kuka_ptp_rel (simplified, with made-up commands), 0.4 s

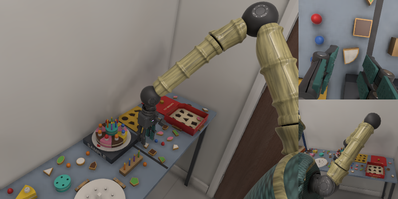R joints 139 26 25 118 -56 -44 57, 649 -180 54, 0 0 -100, 11 99 0, 43. Torso joints 510. Base. Camera 225 387 714, 51 -67 -53, -75 -65 10

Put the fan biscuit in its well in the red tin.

PTP_REL {A1 -1.07, A2 -0.89, A3 -0.84, A4 0.15, A5 -0.67, A6 1.90, A7 1.08}
